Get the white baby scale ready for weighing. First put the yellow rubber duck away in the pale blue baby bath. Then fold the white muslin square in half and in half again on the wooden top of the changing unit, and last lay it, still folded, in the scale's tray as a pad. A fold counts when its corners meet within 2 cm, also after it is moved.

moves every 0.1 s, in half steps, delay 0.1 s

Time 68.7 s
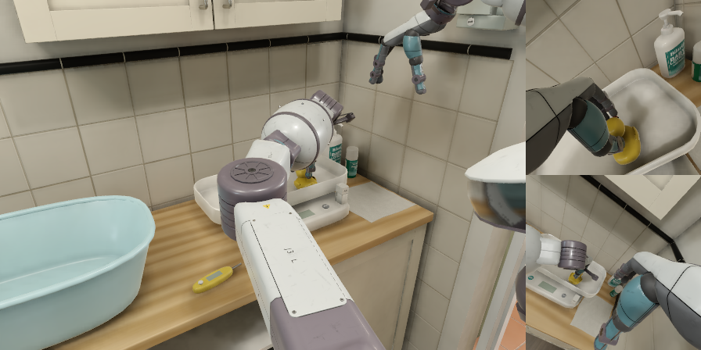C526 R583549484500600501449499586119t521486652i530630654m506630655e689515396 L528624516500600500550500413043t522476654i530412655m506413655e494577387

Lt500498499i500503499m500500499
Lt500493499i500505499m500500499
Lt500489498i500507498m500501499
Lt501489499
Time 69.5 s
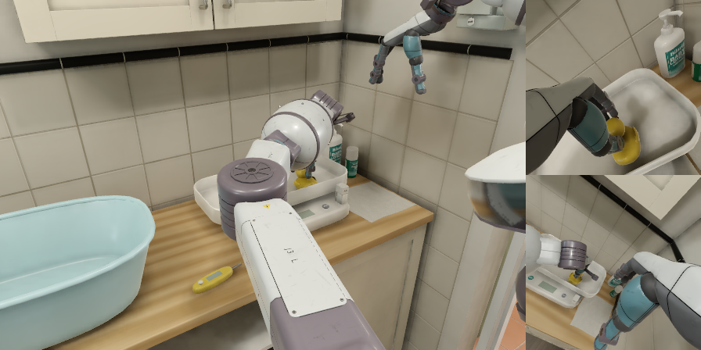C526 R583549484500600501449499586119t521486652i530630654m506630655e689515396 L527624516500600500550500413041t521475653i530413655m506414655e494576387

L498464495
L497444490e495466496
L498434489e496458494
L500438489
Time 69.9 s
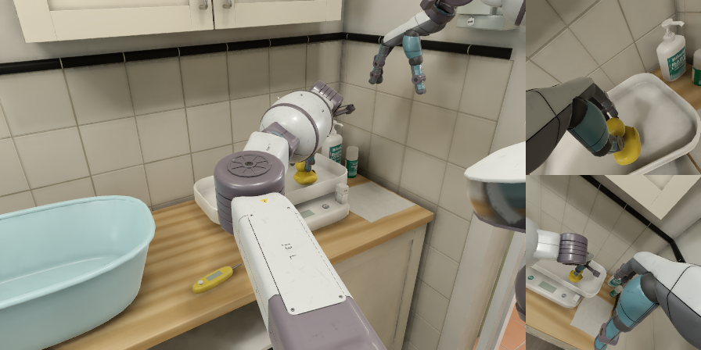C526 R583549484500600501449499586119t521486652i530630654m506630655e689515396 L527615514500600500550500414041t521475653i530413655m506414655e493571386

L499452491
L499478496
L500492500
hold
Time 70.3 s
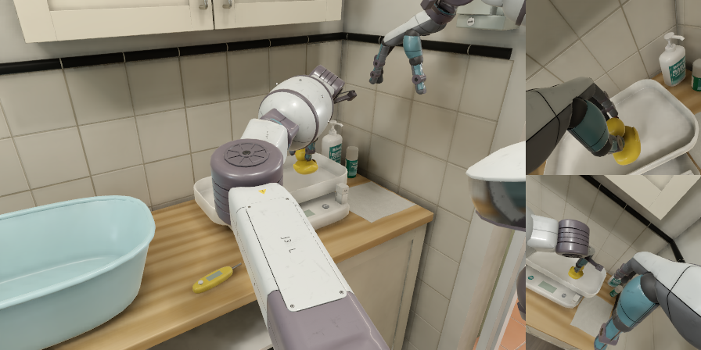C526 R583549484500600501449499586119t521486652i530630654m506630655e689515396 L527608513500600500550500414041t521475653i530413655m506414655e493568385

hold
L494482494
L488460487
L476432479
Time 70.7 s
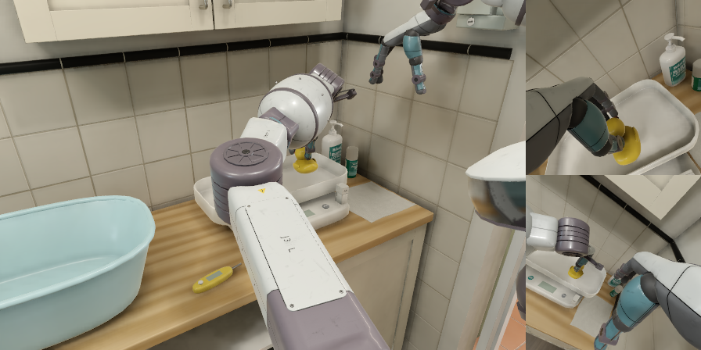C526 R583550484500600501449499586119t521486652i530630654m506630655e689515396 L526604512500600500550500413041t521475653i530413655m506414655e491566384

L468416470e468456478
L452418457e447456469
L436430447e431460461
L420452440
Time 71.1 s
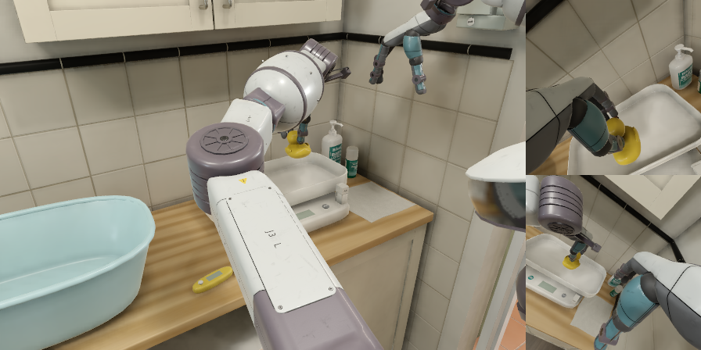C526 R583549484499600501449499586119t521486652i530630654m506630655e689515396 L517589504500600501550501413041t522475653i530413655m506414655e481558378

L413470435
L410486432e406498443
L410492432e410498438
L410496432e413504435
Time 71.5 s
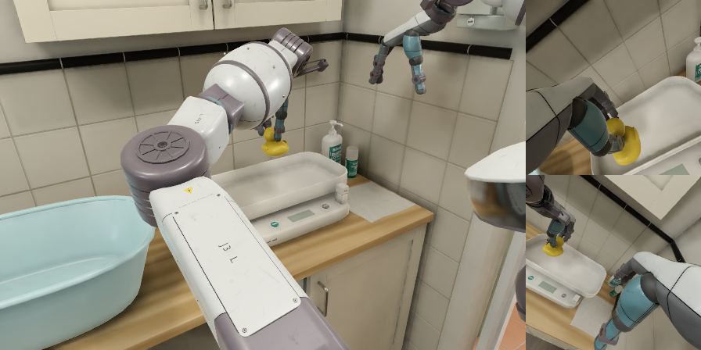C526 R583550484500600501449499586119t521486652i530630654m506630655e689515396 L499584490500600501550501414041t521475653i530413655m506414655e461556366

L410498432e419506435
L407500433e422510432
L407500433e427510430
L409500434e432512429
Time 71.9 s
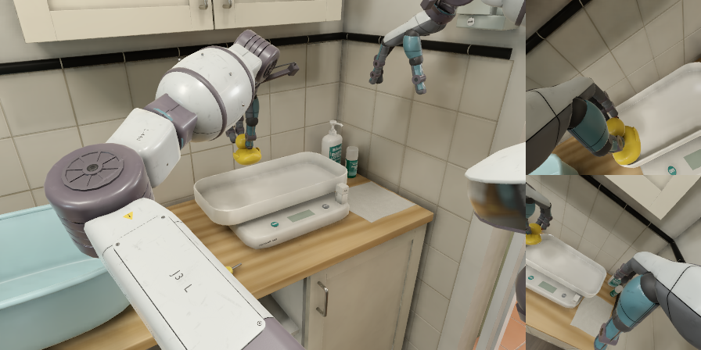C526 R583549484499600501449499586119t521486652i530630654m506630655e689516396 L480584476500600501550501413041t521475653i530413655m506414655e445558351

L409498434e437508427
L409498434t502490498m500502499
L410500432
L411500434e450510425
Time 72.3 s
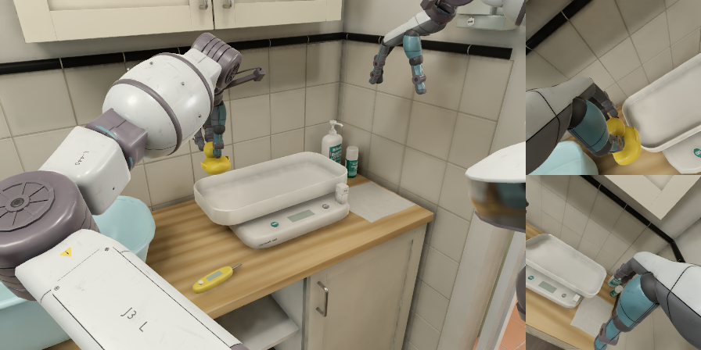C526 R583549484499600501449499586119t521486652i530630654m506630655e689515396 L461583462500600501550501413041t522475653i530413655m506415654e432561336

L409498434
L410498432
L412498432
L411498434e465510424
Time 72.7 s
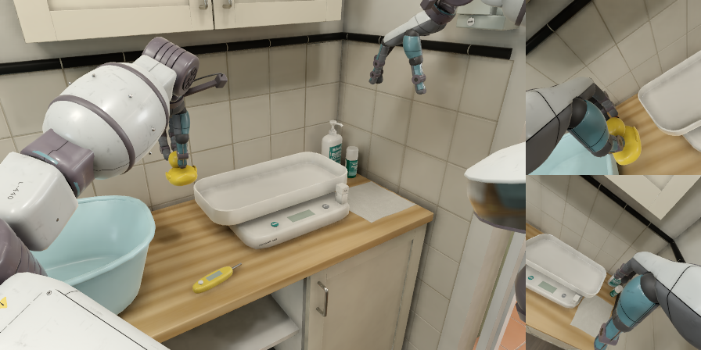C526 R583549484499600501449499586119t521486652i530630654m506630655e689515396 L442583448500600501550500413040t522475653i530413655m506415654e423564320

L409498434e469508425
L409498434e472512424
L412498432e476510425
L412498432
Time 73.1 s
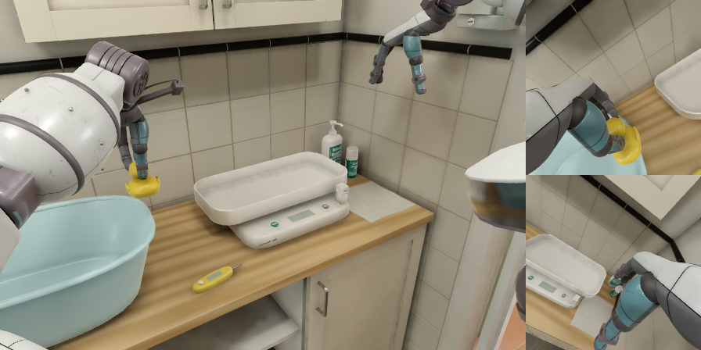C526 R583550484500600501449499586119t521486652i530630654m506630655e689515396 L424583434500600500550500413040t522475653i530413655m506415654e417566304

L409498434
L411506434
L412516437e486518431
L417536441e488520432
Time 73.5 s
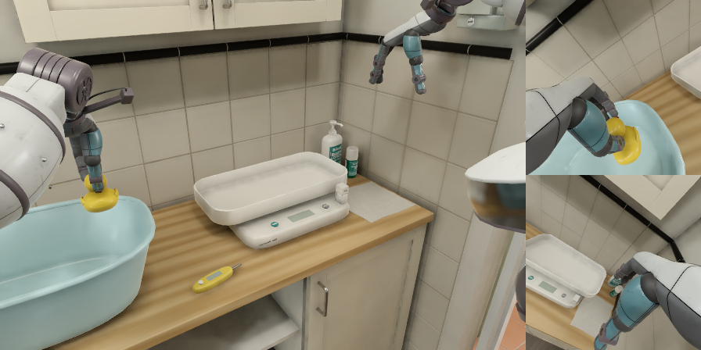C526 R583549484500600501449499586119t521486652i530630654m506630655e689515396 L405584420500600500550500413040t522475653i530413655m506415654e413570290

L423554447e490524439
L440578460e489532447
L456594474
L476608489
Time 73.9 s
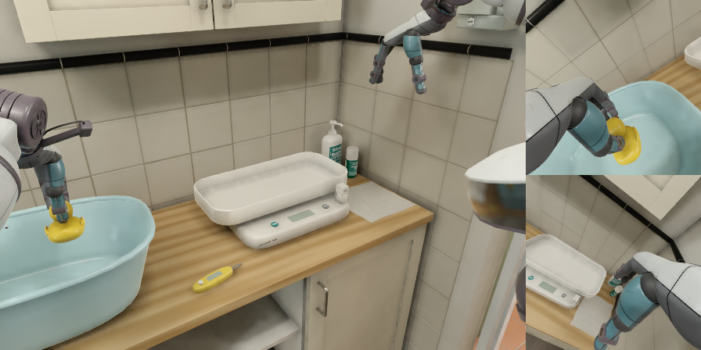C526 R583549484500600501449499586119t521486652i530630654m506630655e689516396 L392599412500600500550500413040t522475653i530413655m506415654e411576279

L487610500
L496612505e498534487
L497608503e499530485
L499594504e500526489
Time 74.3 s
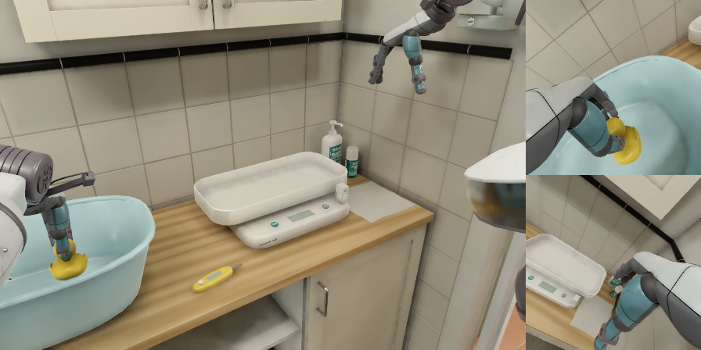C526 R583549484500600501449499586119t521486652i530630654m506630655e689515396 L390622412500600500550500413040t522475653i530413655m506415654e411584275

L499578502
L499554504
L499540502
L502530501
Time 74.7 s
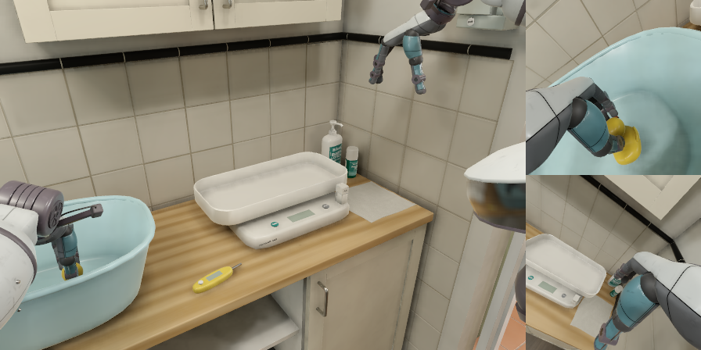C526 R583549484500600501449499586119t521486652i530630654m506630655e689515396 L390635412500600500550500413040t522475653i530413655m506415654e411588275

L500528500
L500518500
L500506500
hold
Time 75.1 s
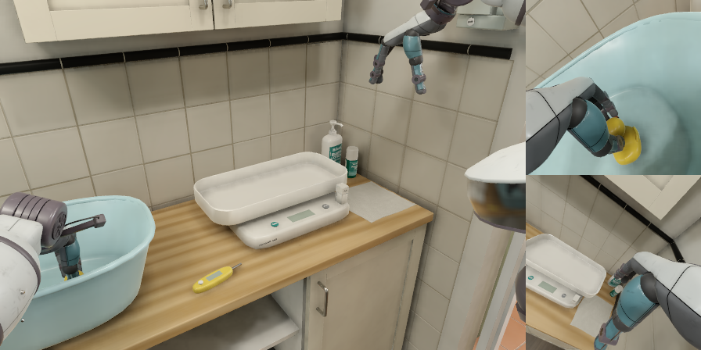C526 R583549484500600501449499586119t521486652i530630654m506630655e689515396 L390639412500600500550500413040t522475653i530413655m506415654e411589274

hold
L500500500t500493499i499506499
Lt500498500i500502500m500501500
L500502500t500501500i500499500m500499500
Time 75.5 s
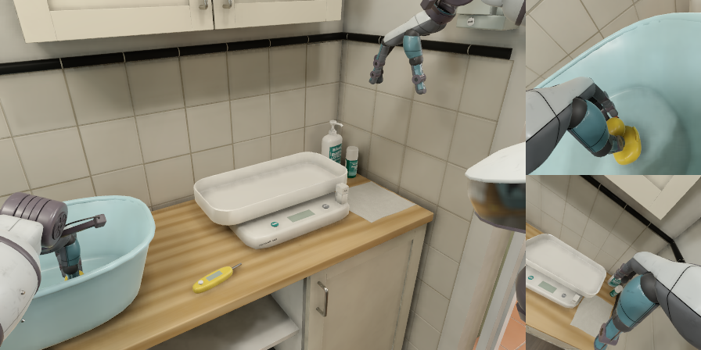C526 R583549484500600501449499586119t521486652i530630654m506630655e689515396 L390639412500600500550500413041t522475653i530413655m506415654e411589274

hold
L500500500i500499500m500499500
Lt500501500i500499500m500498500
Lt500503500i500497500m500497500
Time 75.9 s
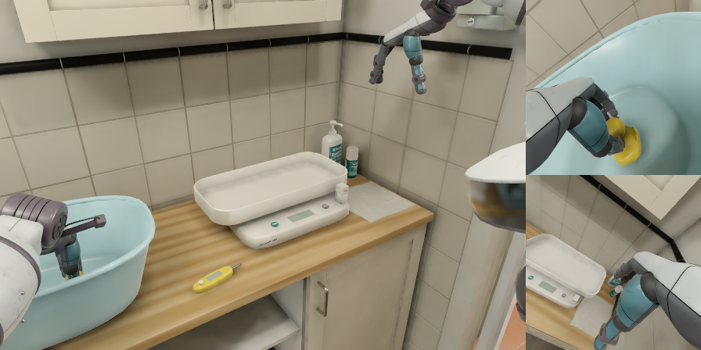C526 R583549484500600501449499586119t521486652i530630654m506630655e689515396 L390639412500600500550500413044t522477653i530411655m506413654e411589274

Lt500507500i500492500m500491500
Lt500508500i500490499m500489500
Lt500508500i500491499m500489500
Lt499504500m500494500
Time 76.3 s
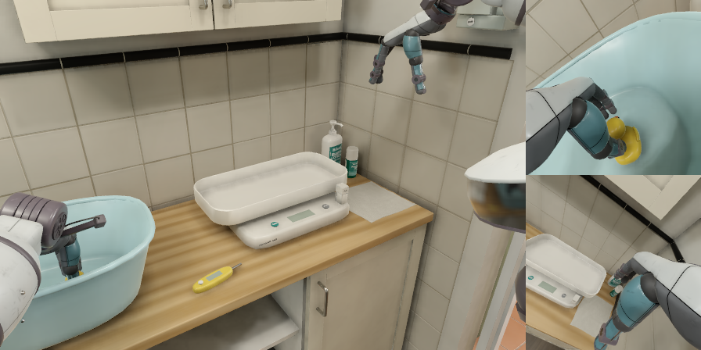C526 R583549484500600501449499586119t521486652i530630654m506630655e689515396 L390639412500600500550500413063t522485653i530401655m506401654e411589274

Lt499500500
L500498500
L500482500t500499500
L501460498
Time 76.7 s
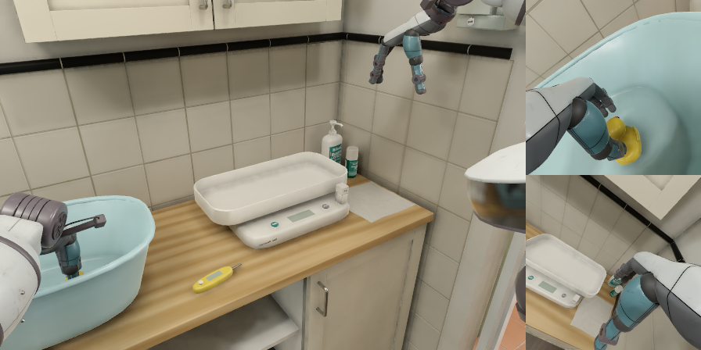C526 R583549484500600501449499586119t521486652i530630654m506630655e689515396 L390638412500600500550500413066t521485653i530399654m506399654e411589274

L501432498e500474500
L501412498e500468506
L503400499e500466511
L505398498e501468509
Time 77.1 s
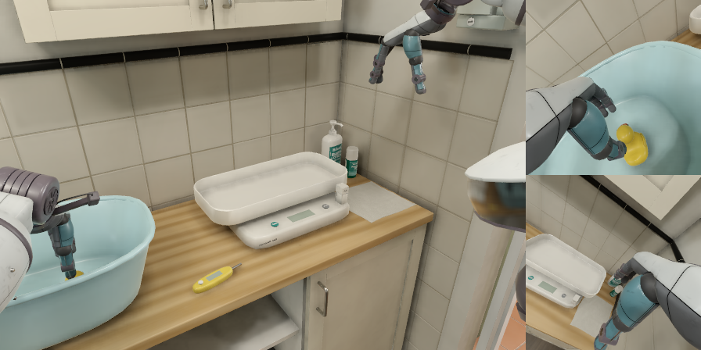C526 R583549484500600501449499586119t521486652i530630654m506630655e689515396 L390621412500600500550500414066t521486653i530399654m506399654e411584275

L511396498e502466513
L521398495e502466513
L536402496e502466511
L549408494e504466512
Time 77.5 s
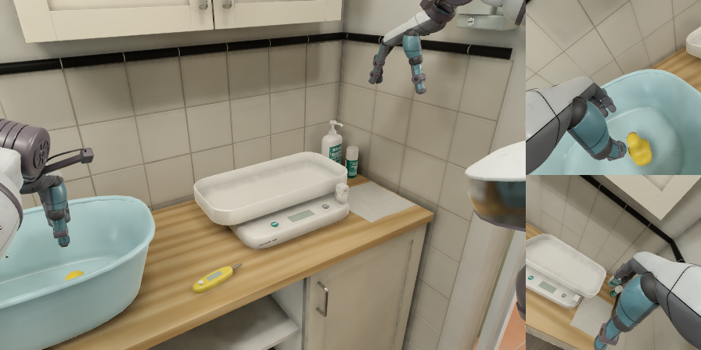C526 R583550484500600500449499586119t521486652i530630654m506630655e689516396 L395600411500600500550500414066t521486653i530399654m506399654e411577277

L558416497
L561428496
L553446495
L537462496
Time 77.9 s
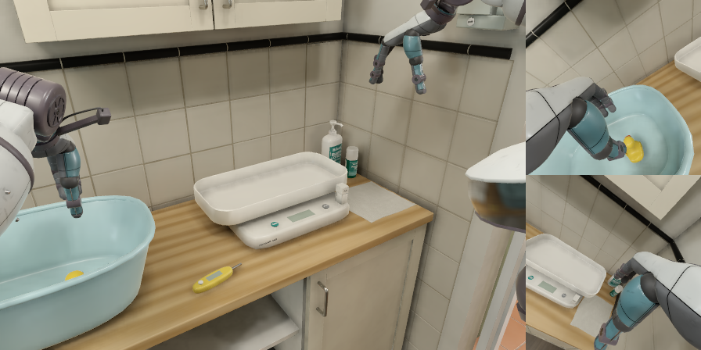C526 R583549484500600501449499586119t521486652i530630654m506630655e689515396 L406585410500600500550500414066t521486653i530399654m506399654e412571280

L518480498
L506494500
hold
hold
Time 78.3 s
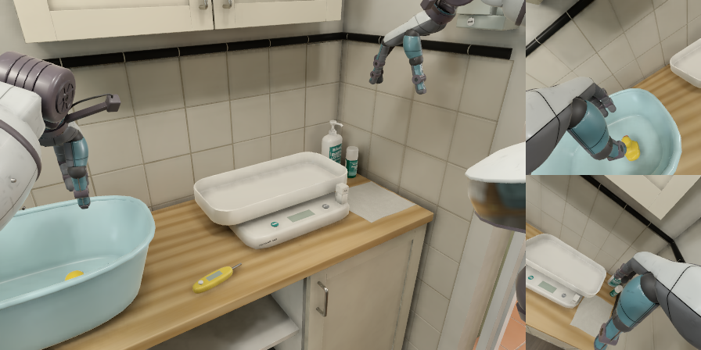C526 R583549484500600501449499586119t521486652i530630654m506630655e689515396 L409582410500600500550500413066t521486653i530399654m506399654e412570281

hold
Lt500503500i499496501m500505498
Lt500511501i496486501m500522487
Lt500521500i494482500m501539466
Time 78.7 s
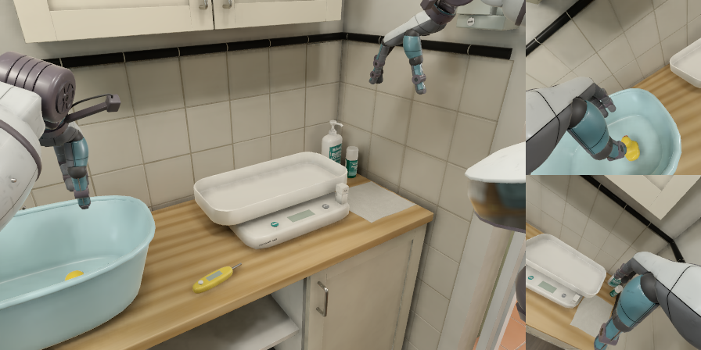C526 R583549484500600501449499586119t521486652i530630654m506630655e689515396 L409582410500600500550500413069t521490654i529393655m506408650e412570281

Lt500523499i493478498m502538450
Lt500517498m501519458
Li497492498m501504479
Lm501502492
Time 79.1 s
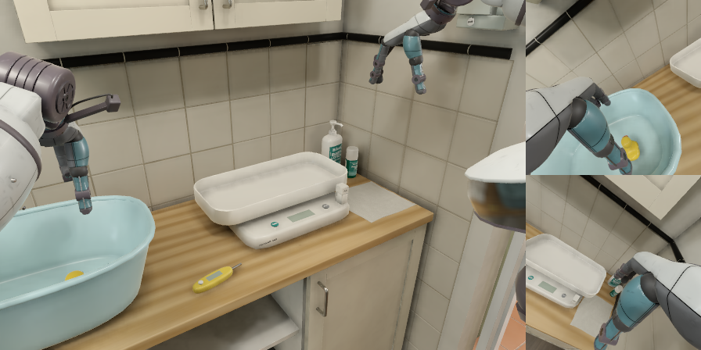C526 R583549484500600501449499586119t521486652i530630654m506630655e689515396 L409582410500600500550500413086t521514652i522371653m508444598e412570281

Lm501502495
hold
Lm500500498
Ri499500500m500494500
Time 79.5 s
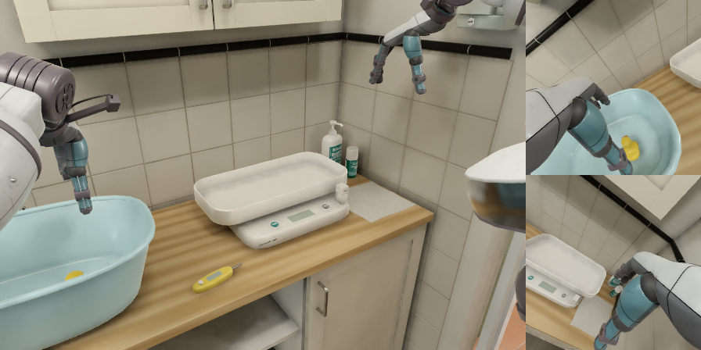C526 R583549484500600501449499586119t521486652i530630654m506630655e689515396 L409582410500600500550500413085t521514652i522370653m509446593e412570281

Ri496500500m500465495
Ri494500499m501435470
Ri493500499m502439449
Rm503466448
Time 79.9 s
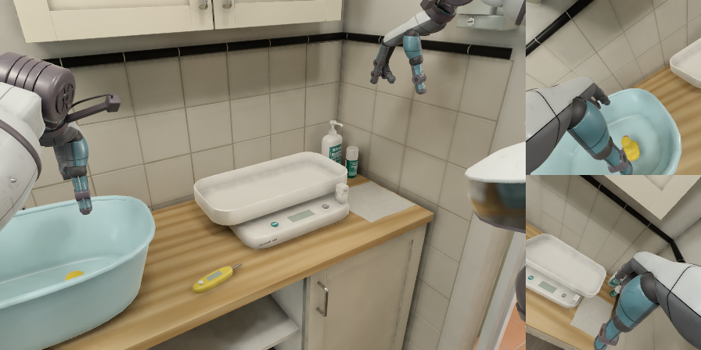C526 R583549484500600501449499586090t521486652i524629653m507565624e689515396 L409582410500600500550500413085t521514652i522370653m508446593e412570281

Rm502489470
hold
Rm500499497
hold
